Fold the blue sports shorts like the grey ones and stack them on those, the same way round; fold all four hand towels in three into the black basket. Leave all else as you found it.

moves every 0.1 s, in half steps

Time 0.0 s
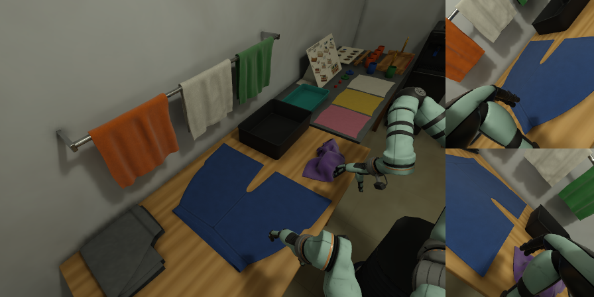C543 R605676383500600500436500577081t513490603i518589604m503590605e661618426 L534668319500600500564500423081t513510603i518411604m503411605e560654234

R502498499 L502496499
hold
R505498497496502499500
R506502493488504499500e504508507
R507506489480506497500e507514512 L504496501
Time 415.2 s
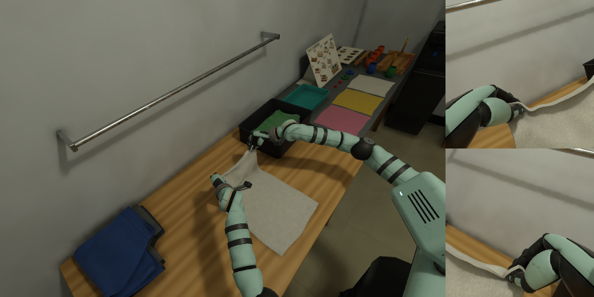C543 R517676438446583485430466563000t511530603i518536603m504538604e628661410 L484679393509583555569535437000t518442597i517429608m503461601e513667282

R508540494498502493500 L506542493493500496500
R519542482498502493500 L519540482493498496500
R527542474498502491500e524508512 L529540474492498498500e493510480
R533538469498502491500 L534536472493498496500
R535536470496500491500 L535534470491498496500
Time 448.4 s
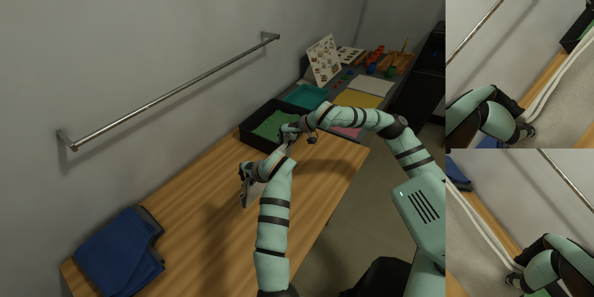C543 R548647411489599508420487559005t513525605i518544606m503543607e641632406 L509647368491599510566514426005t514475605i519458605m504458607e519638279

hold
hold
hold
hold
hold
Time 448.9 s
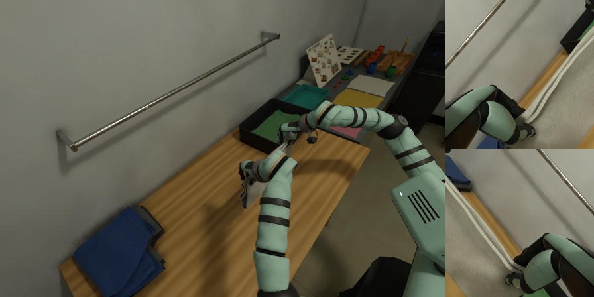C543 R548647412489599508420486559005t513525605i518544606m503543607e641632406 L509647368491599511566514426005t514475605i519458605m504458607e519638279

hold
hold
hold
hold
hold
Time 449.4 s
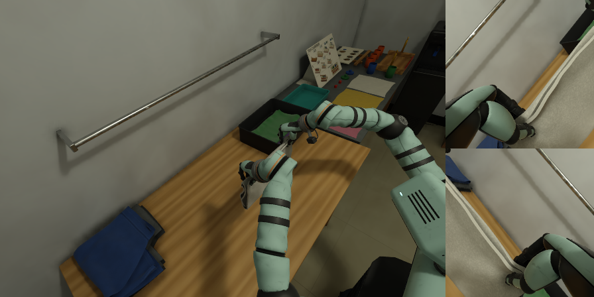C543 R548647412489599508420486559005t513525605i518544606m503543607e641632406 L509647368491599511566514426005t514475605i519458605m504458607e519638279

hold
hold
hold
hold
hold
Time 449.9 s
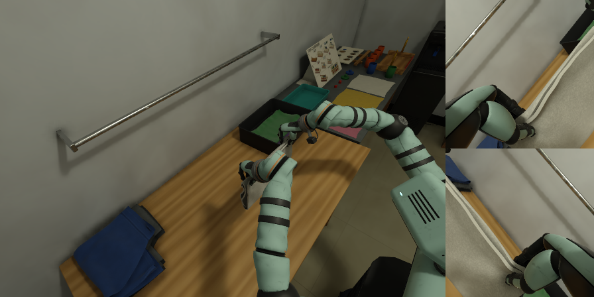C543 R548647412489599508420486559005t513525605i518544606m503543607e641632406 L509647368491599511566514426005t514475605i519458605m504458607e519638279

hold
hold
hold
hold
hold
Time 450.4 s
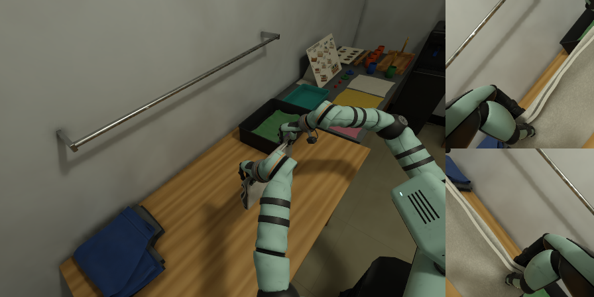C543 R548647412489599508420486559005t513525605i518544606m503543607e641632406 L509647368491599511566514426005t514475605i519458605m504458607e519638279

hold
hold
hold
hold
hold
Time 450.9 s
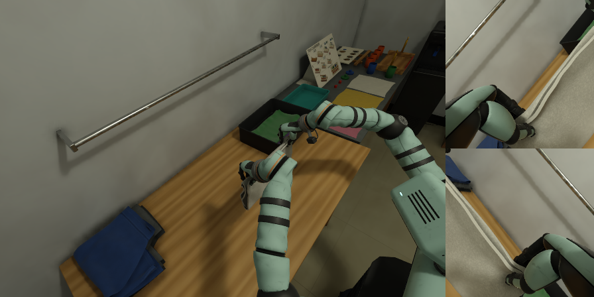C543 R548647412489599508420486559005t513525605i518544606m503543607e641632406 L509647368491599511566514426005t514475605i519458605m504458607e519638279

hold
hold
hold
hold
hold
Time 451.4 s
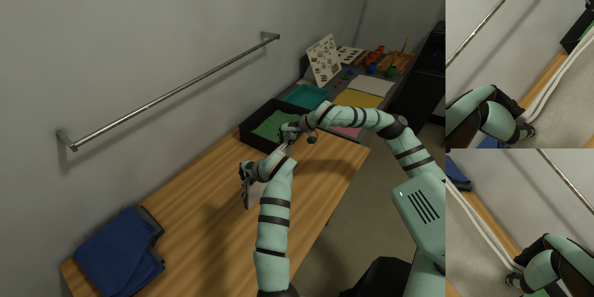C543 R548647412489599508420486559005t513525605i518544606m503543607e641632406 L509647368491599511566514426005t514475605i519458605m504458607e519638279

hold
B501497500
B504490500
B507482500
B510473500
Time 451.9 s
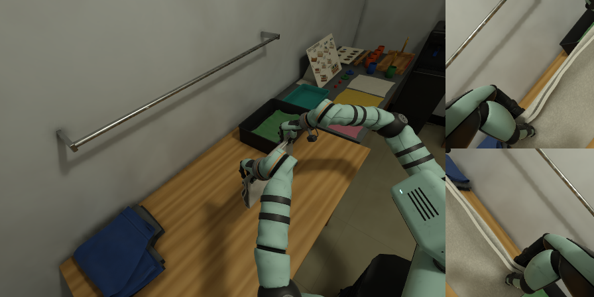C543 R549647415489599509420486559005t513525605i518544606m503543607e642632411 L510647371491599511566514426005t514475605i519458605m504458607e521638283

B513465500
B516459500
B518453499
B520448499
B522443500
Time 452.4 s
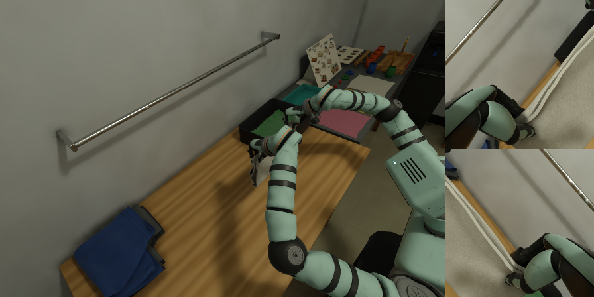C543 R559647439489599508420486559005t513525605i518544606m503543607e652632434 L520647396491599511566514426005t514475605i519458605m504458607e530638307

B524440500
B524438499
B524437499
B524437500
B524438500
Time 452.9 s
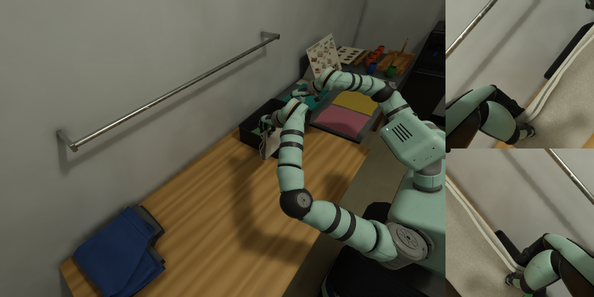C543 R571647471489599508420486559005t513525605i518544606m503543607e666632469 L533647428491599510565514426005t514475605i519458605m504458607e544638342

B523440499
Li496522488 B522444499
B520449500
B518454500
B515460500
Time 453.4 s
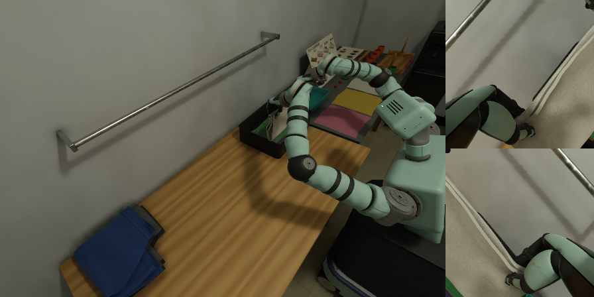C543 R585647505489599508420487559005t513525605i518544606m503543607e678632499 L546647462491599510565514426005t514475605i518458605m504458607e555638372

B512468500
B510476499
B507483499
B503491500
hold
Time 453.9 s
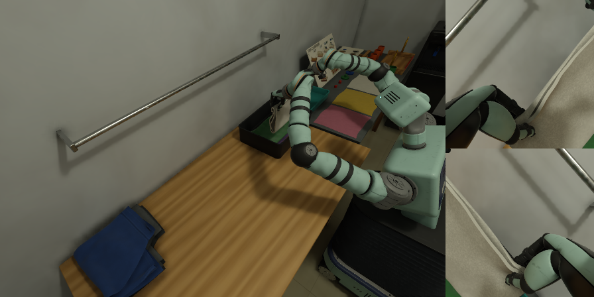C543 R590647518489599508420487559005t513525605i518544606m503543607e682632511 L551647474491599510565514426005t514475605i518458605m504458607e560638384

hold
hold
hold
hold
hold
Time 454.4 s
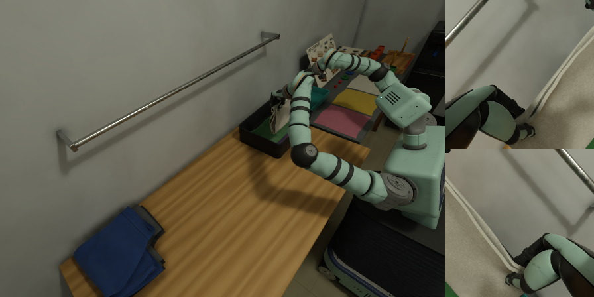C543 R590647517489599508420487559005t513525605i518544606m503543607e682632511 L551647474491599510565514426005t514475605i518458605m504458607e560638384

hold
hold
hold
L502498499
hold
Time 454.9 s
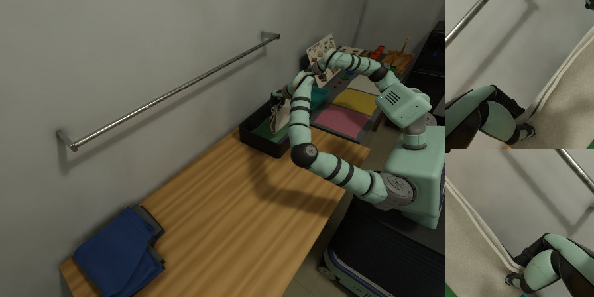C543 R590647517489599508420486559005t513525605i518544606m503543607e682632511 L551647474491599511565514426005t514475605i518458605m504458607e560638384

hold
hold
hold
hold
hold
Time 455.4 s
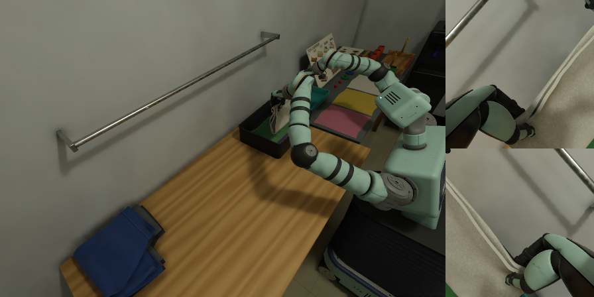C543 R590647517489599508420486559005t513525605i518544606m503543607e682632511 L551647474491599511565514426005t514475605i518458605m504458607e560638384

hold
hold
hold
hold
hold
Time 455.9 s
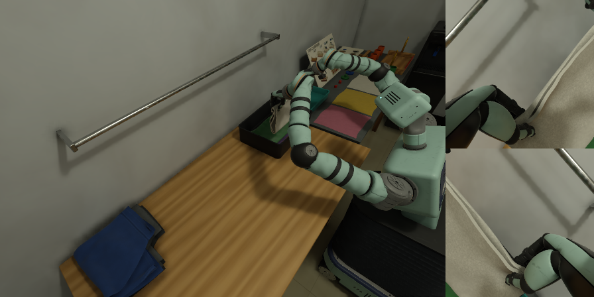C543 R590647517489599508420486559005t513525605i518544606m503543607e682632511 L551647474491599511565514426005t514475605i518458605m504458607e560638384

hold
hold
hold
hold
hold
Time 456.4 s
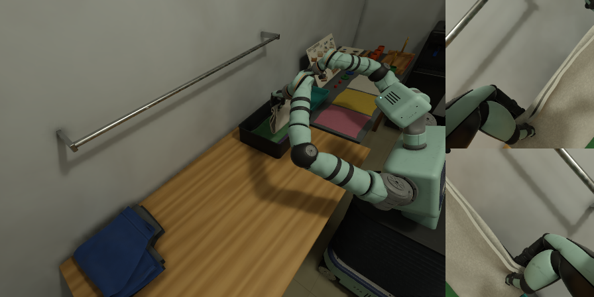C543 R590647517489599508420486559005t513525605i518544606m503543607e682632511 L551647474491599511565514426005t514475605i518458605m504458607e560638384

hold
hold
R503504503 L506504501
R506514510 L509512506
R508524517 L512524511
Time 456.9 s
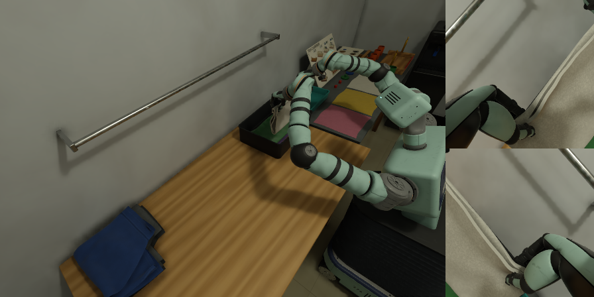C543 R590649518489599508420486559005t513525605i518544606m503543607e683633512 L552649475491599511565514425005t514475605i518458605m504458607e560638385

R510532519 L514532512500498500500
R507538512 L511540507
R503542505498500500500 L506544501499500498500
R500544502499500498500 L503546497
R500542502499500498500 L503548497497500497500
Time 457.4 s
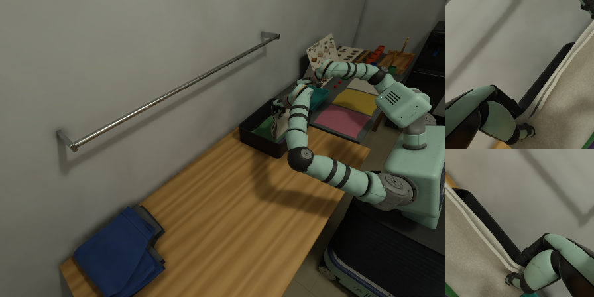C543 R591662521490599507420488559005t513525605i518544606m503543607e686639515 L554662476492599509566512426005t514475605i518458605m504458607e558643385

R497540503497500497500 L498546501497500497500
R492538508497500495500 L492540508497500497500
R484538514497500495500 L481536516495500497500
R478536521497500497500 L474532522495500497500
R476532523497500497500 L471532526497500497500
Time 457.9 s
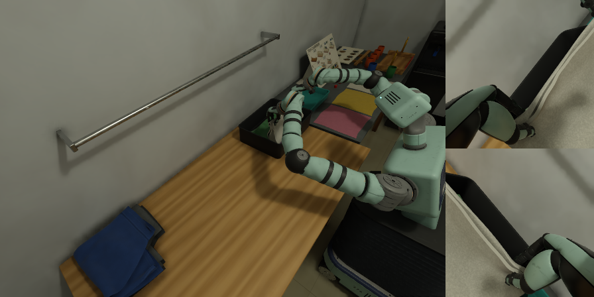C543 R586673525494600504420493560005t513525605i518544606m503543607e682644516 L549674481496600505566506425005t514475605i518458605m504458607e557649388

R476530523497500495500 L471530526499500498500
R476528521 L471530524499500498500
R476530523499500498500 L471528524497500497500t503464483
R476530523497500497500 L473528524497500497500
R476530523497500497500 L474530522497500497500
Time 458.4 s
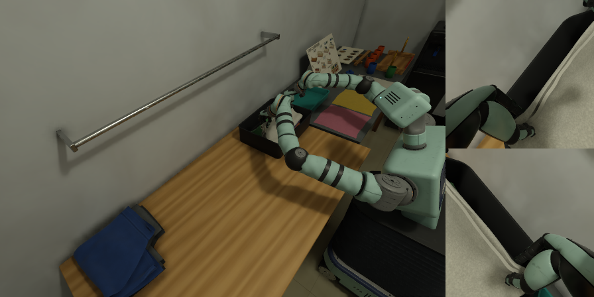C543 R579683532499600500420499560005t513525605i518543606m503543606e673650514 L541683488499600501566501425005t513476605i518459605m504458606e559655396

R476532523499500498500 L476532523
R476532521499500498500 L476532521498500500500
R479532519499500498500 L477530519497500497500
R481528516499500498500 L481528518
R486522513499500498500 L486520513498500500500
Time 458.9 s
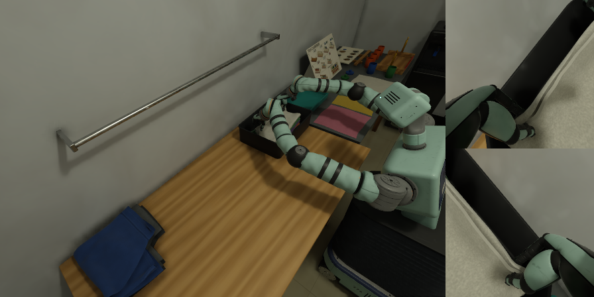C543 R572692538502600498420503559005t513525605i518543606m503543606e664656511 L534693494502600498566497425005t513476605i518459605m504458606e563660404

R492514508500500498500 L492512506
R498504501 L498504501500500500500
hold
hold
hold
R502498499
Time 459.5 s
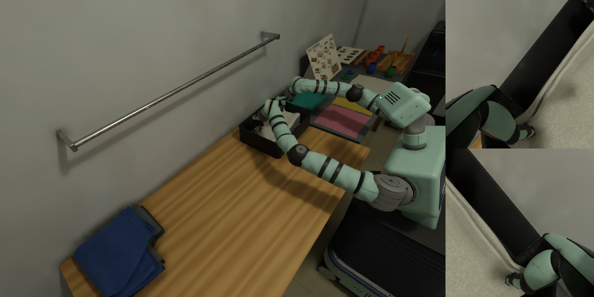C543 R571694539503600498420503559005t513525605i518543606m503543606e661657509 L533694495502600498566497425005t513476605i518459605m504458606e565661407

hold
hold
Rt504533486m501487493 Lt503465484
R502494499t502522492i498489495m500497497 L500496498t501476492i498510495m500503497
Rt500498500i500514502m500517501 Lt499501499i500485502m499482501
R502496499t500481500i500527500m500528501 L500496498t499518500i500472501m499474500
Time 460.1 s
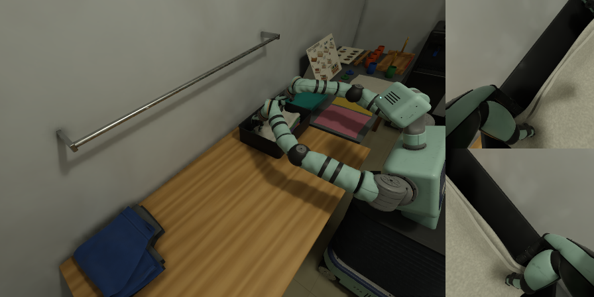C543 R571694539503600498420503559009t512525605i517547607m503547606e661657509 L533694496502600498566497425009t513475605i517454606m504453607e565661407

R500496500t501478500i501527499m501528499 L500496500t500522499i501470499m500472498
Rt500480499i500521497 L500494500t500521499i500478497m500483498
R500494498t500492499i500509498m500507498 L500494500t500509499i500491498m500491499
R500494498 L500494500t500502500m500497500
R500494500t500501500 L500494498m500499500
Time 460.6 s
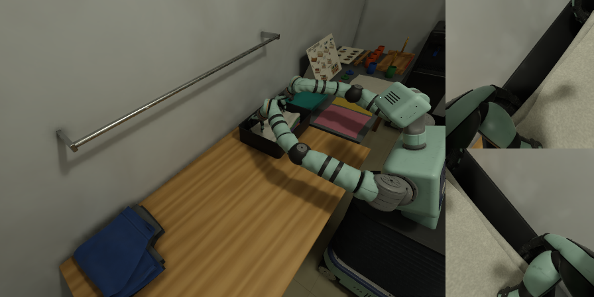C543 R570693540503600498420503559058t513504604i518574605m503574605e660657508 L532694496502600498566497425058t513496604i518425605m503426605e566661408

L500494498i500501501
R500494498i500499501 L500494500t500499500
R500494500 L500494500i500501500
R502494500 L500494498
R502492499 L500494498
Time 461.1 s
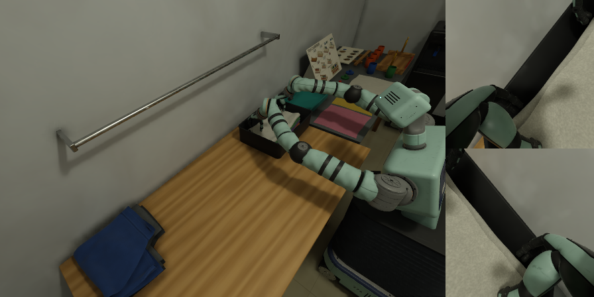C543 R569693541503600498420503559057t513505604i518574606m503574605e659657507 L531693497502600498566497425056t513495605i518426605m503426605e567660410

R503490497 L500492498
R503490497 L503490497
R503486497 L503486497
R503482497 L503480497
R503476497 L503476497
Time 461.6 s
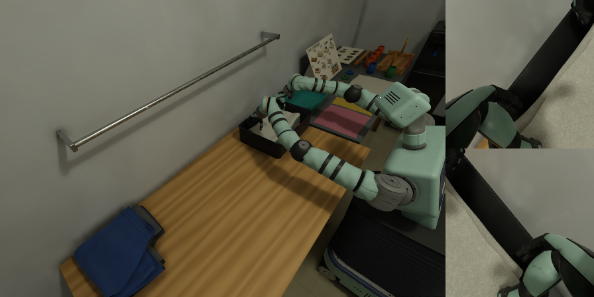C543 R569690541503600498420503559056t513505604i518573606m503574605e658656506 L531690497502600497566497425056t513495605i518427605m503426605e568659411

R503470497 L503472495
R505466497 L503466495
R505462497 L503462495
R505460495 L505460495
R506460493 L505458495
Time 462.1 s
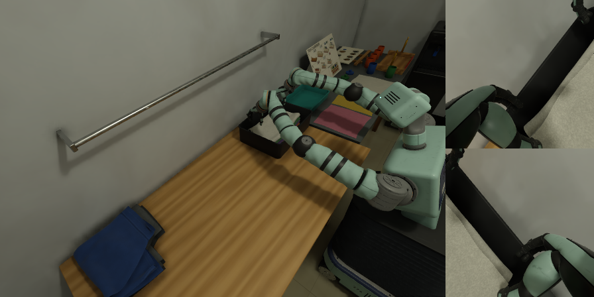C543 R569681541503600498420503559056t513505604i518573606m503574605e656652504 L531681497502600498566497425056t513495605i518427605m503426605e571654413

R506458493 L506458493
R506462493 L508462492
R505476495 L508478494
hold
L503498495
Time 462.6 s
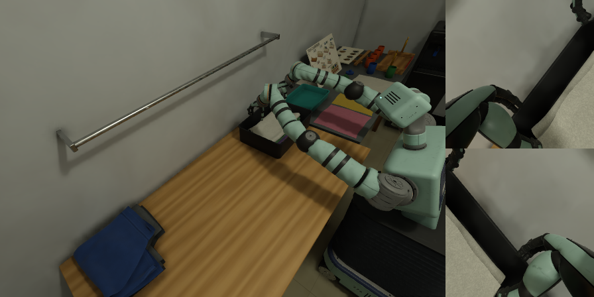C543 R570674540503600498420503559056t513505604i518573606m503574605e654649501 L531674497502600498566497425056t513495605i518427605m503426605e574650414

hold
hold
hold
R508498494 L506498493
R508498494 L506500491
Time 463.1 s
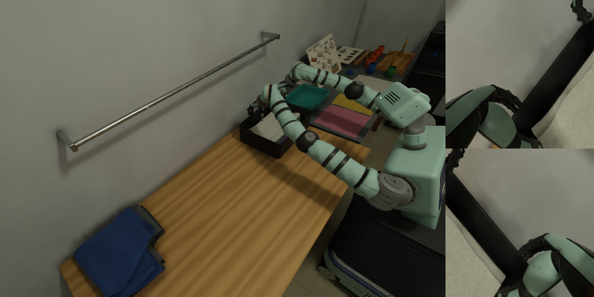C543 R570674540503600498420503559056t513505604i518573606m503574605e655649501 L532674497502600497566497425056t513495605i518427605m503426605e573650414

hold
hold
hold
R513486491t500495500i500506500m500505500 L511484488502500500500t500505500i500495500m500495500
R519472482501500502500t500489500i500511500m500511500e521486514 L520472480503500503500t500511500i500489500m500490500
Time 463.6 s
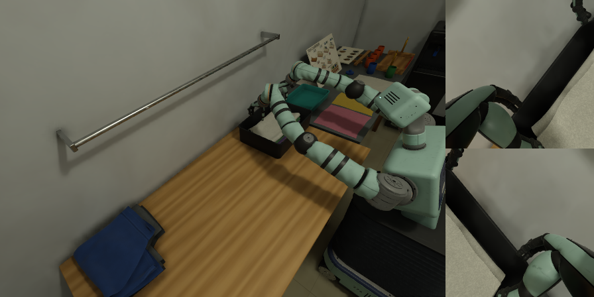C543 R571673539502600498420503559062t513503605i518577606m503577605e656648503 L533673496501600498566498425061t513498605i518424605m503423605e571650412

R528458472505500505500t500486499i500512499m500515500 L526460472505500503500t500515499i500488500m500485500e474486464
R536452464504500507500t500489499i500509499 L532452463505500503500e474480456
R542454457502500507500i500505499 L540452457505500503500i500495499
R547462454503500505500 L545462452505500503500
R548470450503498505500 L546472450505500503500
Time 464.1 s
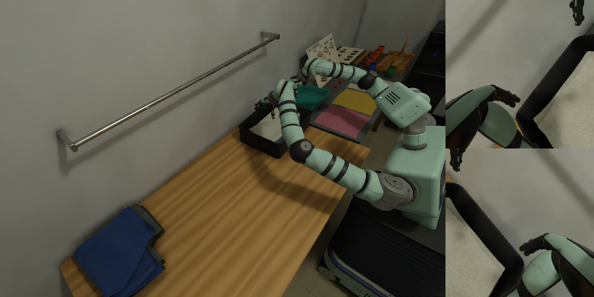C543 R580663530497600503420496560081t513490603i518588605m503590605e672641511 L541663487497600503566505425081t513510603i518412605m503410605e562646397

R551478445501498504500 L549478446503500503500
R556480442501500502500 L554480444501500502500
R559480441501500502500 L557482440501500502500
R557486440501500502500 L555486440502500500500
R557488440501500502500 L555490440502500500500
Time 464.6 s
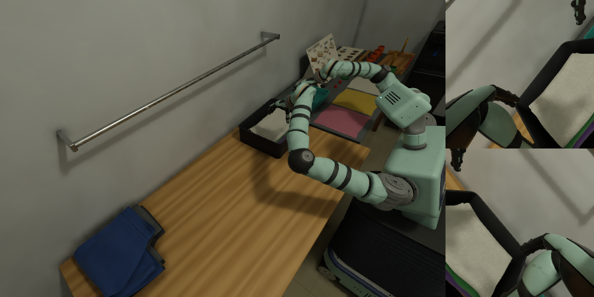C543 R596658514492599506420490559081t513490603i518589604m503590605e687637515 L557659470493599508566510426081t513511603i518411604m503410605e558642382

R557492440501500502500 L552492441502500500500
R554496442 L552494441502500500500
R552496441500500500500 L554496442
R552496441501500502500 L552498443500500500500
R549496445 L549496446502500500500
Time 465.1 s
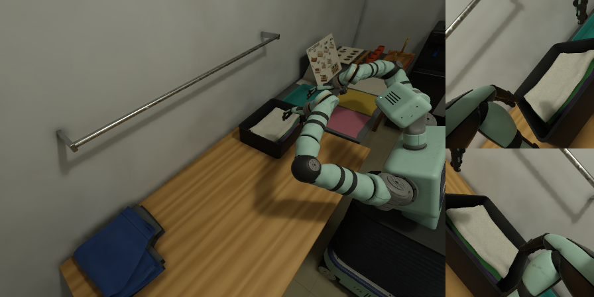C543 R610658498489599508421486559081t513489603i518589604m503590605e699633515 L571658454491599510566514426081t513511603i518411604m503410605e557638369

R546494450 L545496452
R535496459500498500500 L535496461500500500500
R524496471 L523496473
R512496485 L514496487
hold
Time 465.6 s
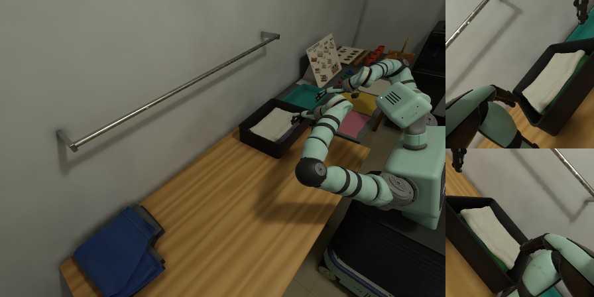C543 R617658490488599509420485559081t513490603i518589604m503590605e703630514 L578658447491599511566514426081t513511603i518411604m503410605e558635362

hold
hold
hold
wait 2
R500498500 L500496502
hold
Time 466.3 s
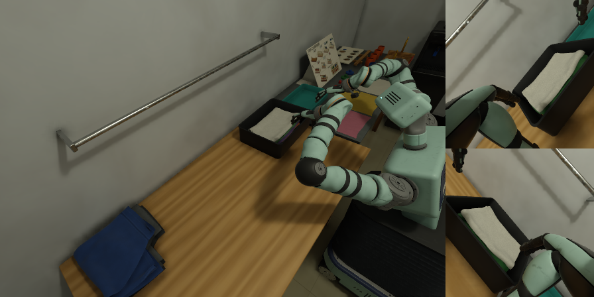C543 R617658490489599508420486558081t513490603i518589604m503590605e703630514 L577658447491599511566514426081t513511603i518411604m503410605e558635363

R500496500
R500496498
hold
hold
hold
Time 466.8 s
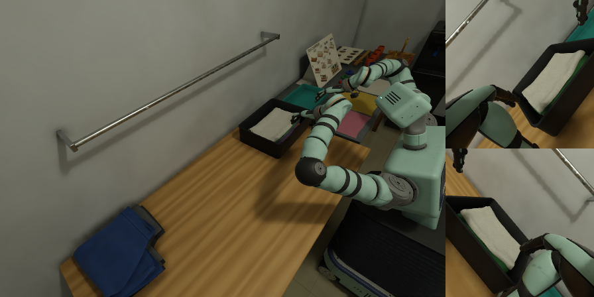C543 R617658490489599508420486558081t513490603i518589604m503590605e703630514 L577658447491599511566514426081t513511603i518411604m503410605e558635363

hold
hold
hold
hold
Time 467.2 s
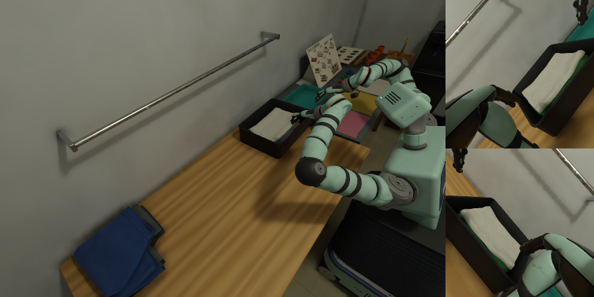C543 R617658490489599508420486558081t513490603i518589604m503590605e703630514 L577658447491599511566514426081t513511603i518411604m503410605e558635363

hold
hold
hold
hold
hold
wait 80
done
